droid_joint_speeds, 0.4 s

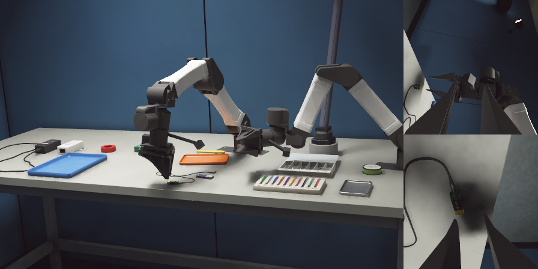R joints -2 44 61 69 99 61, 520 -309 38, 9 -17 -98, 90 45 1, 34. L joints 65 40 116 -70 128 -92, 412 -111 121, 90 -44 5, -4 3 100, 34. Camera 1815 688 527, -81 -54 -22, -54 84 -5

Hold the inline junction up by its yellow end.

[0.03, -0.21, 0.54, -0.36, 0.16, 0.10, 0.59, 0.00, 0.00, 0.00, 0.00, 0.00, 0.00, 0.55]
